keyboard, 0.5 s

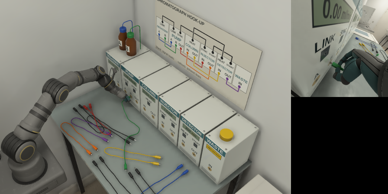R -113 1110 1166, 34 90 28, 63 0 -77, 1, tips 14 29 90, 15 48 92, 6 38 52. Base. Camera 1163, -1 68 73, 100 1 0

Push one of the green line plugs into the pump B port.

> d3 w4 i1 l2 x1
